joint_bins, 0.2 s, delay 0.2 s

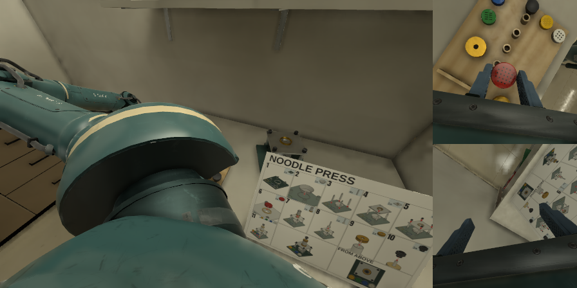R joints 132 27 -115 104 -55 79 -115, 407 -90 360, 0 0 -100, 0 100 0, 110. L joints 74 140 -110 94 -43 59 -98, 66 609 155, 43 -24 -87, -47 -88 1, 42. Torso joints 474. Base. Head 66 42. Camera 63 77 589, 30 69 -66, 92 -40 0

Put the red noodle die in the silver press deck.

128 128 128 128 128 128 128 255 113 115 141 145 124 104 162 74 128 128 128 128 128 128
